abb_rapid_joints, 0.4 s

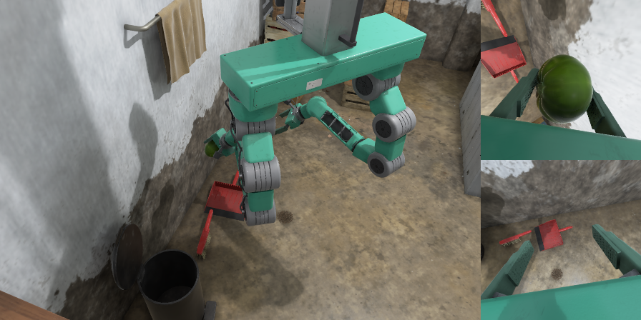R joints -7 -45 25 119 37 -66 156, 394 -116 629, 62 36 -69, 64 -75 19, 104. L joints -18 -47 32 111 -10 -76 -20, 397 232 612, 63 29 -72, 65 31 70, 72. Torso joints 73. Base. Camera -781 665 1758, 64 -31 -70, -45 -89 -1
T_ROB_R: MoveAbsJ [-7.4,-44.9,25.2,118.5,37.4,-66.4,156.0], vmax, fine, tool0;
T_ROB_R: g_MoveTo 104.0;
T_ROB_L: MoveAbsJ [-17.6,-47.1,32.4,111.4,-9.8,-76.4,-20.3], vmax, fine, tool0;
T_ROB_L: g_MoveTo 71.5;
Set_torso [73.3];
Set_base [0.0,0.0,0.0];

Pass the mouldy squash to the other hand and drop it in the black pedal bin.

T_ROB_R: MoveAbsJ [-6.9,-44.8,25.2,118.5,37.9,-66.6,155.4], vmax, fine, tool0;
T_ROB_L: MoveAbsJ [-18.0,-46.8,32.5,111.1,-10.0,-76.9,-19.7], vmax, fine, tool0;
T_ROB_L: g_MoveTo 62.2;
Set_base [-93.8,66.2,12.6];
